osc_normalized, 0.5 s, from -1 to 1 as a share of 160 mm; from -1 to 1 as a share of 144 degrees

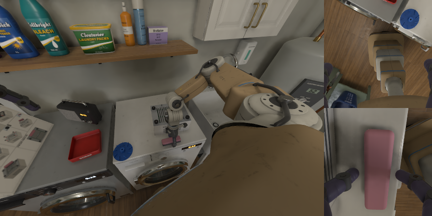R 277 -347 27, 0 0 -100, -87 50 1, 52, tips 0 -35 146, 0 33 147. L 398 96 486, 0 0 -100, 0 -100 0, 126, tips 0 75 146, 0 -74 147. Base. Head -45 44. Camera 72 -59 647, 51 -51 -70, -71 -71 0

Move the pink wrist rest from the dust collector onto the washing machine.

[0.003, -0.003, 0.371, -0.001, 0.000, 0.000, 0.10, 0.000, 0.000, 0.000, 0.000, 0.000, 0.000, 0.004, -0.005, -0.001, 0.000, 0.000, 0.000, -1.00, 0.000, 0.000, 0.000, 0.000, 0.000, 0.000, 0.000, 0.000, 0.000, 0.000, 0.000]
